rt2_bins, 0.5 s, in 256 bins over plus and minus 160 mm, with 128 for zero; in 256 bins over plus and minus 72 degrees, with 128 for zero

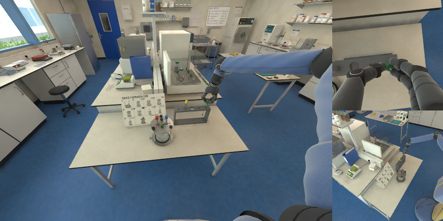R 915 -484 1056, 23 -4 -97, -19 -98 0, 7, tips 0 -14 176, 15 14 178, -15 17 178. Base. Camera 143 -19 1640, 76 -9 -65, -12 -99 0

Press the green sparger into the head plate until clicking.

0 128 128 172 128 128 128 255 128 128 128 128 128 128 128 128 128 128 128 128
